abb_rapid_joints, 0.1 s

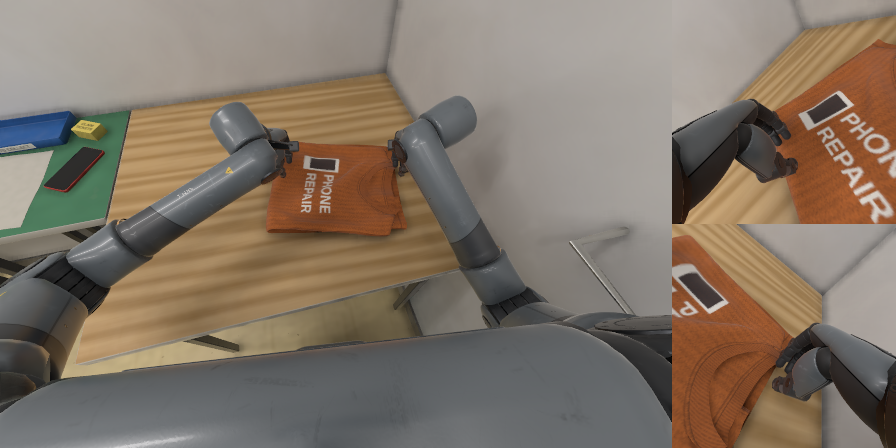R joints 13 21 -15 115 12 -90 25, 557 -217 65, -7 0 -100, 100 0 -7, 15, tips 16 31 124, 25 63 125, 6 63 125, -14 63 121. L joints 36 40 -48 110 27 -74 54, 590 77 66, -2 -6 -100, -99 16 1, 30, tips 17 -24 123, 26 -70 125, 6 -70 125, -15 -70 120. Torso joints 625. Base. Camera 116 -7 564, 50 -5 -86, -10 -99 0
T_ROB_R: MoveAbsJ [12.8,21.4,-14.7,115.1,12.4,-89.5,25.4], vmax, fine, tool0;
T_ROB_R: g_MoveTo 15.2;
T_ROB_R: Set_thumb [16.3,30.9,123.9];
T_ROB_R: Set_index [24.9,62.6,124.8];
T_ROB_R: Set_middle [5.6,62.5,124.6];
T_ROB_R: Set_ring [-14.0,63.0,120.8];
T_ROB_L: MoveAbsJ [35.8,40.2,-47.9,109.8,27.4,-73.8,54.4], vmax, fine, tool0;
T_ROB_L: g_MoveTo 30.4;
T_ROB_L: Set_thumb [16.7,-23.5,123.2];
T_ROB_L: Set_index [25.7,-70.4,124.6];
T_ROB_L: Set_middle [5.6,-70.4,124.8];
T_ROB_L: Set_ring [-14.7,-70.5,120.4];
Set_torso [625.4];
Set_base [0.0,0.0,0.0];

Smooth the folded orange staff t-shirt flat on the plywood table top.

T_ROB_R: MoveAbsJ [15.5,21.3,-14.4,110.9,13.3,-88.3,24.8], vmax, fine, tool0;
T_ROB_R: g_MoveTo 15.7;
T_ROB_R: Set_thumb [16.3,30.5,123.9];
T_ROB_R: Set_index [24.7,63.0,124.7];
T_ROB_R: Set_middle [5.6,62.7,124.7];
T_ROB_R: Set_ring [-14.0,63.0,121.2];
T_ROB_L: MoveAbsJ [38.1,38.4,-48.1,105.7,28.3,-72.9,53.2], vmax, fine, tool0;
T_ROB_L: g_MoveTo 30.3;
T_ROB_L: Set_thumb [16.7,-23.5,123.1];
T_ROB_L: Set_index [25.6,-70.4,124.6];
T_ROB_L: Set_middle [5.6,-69.9,124.2];
T_ROB_L: Set_ring [-14.6,-70.7,120.4];
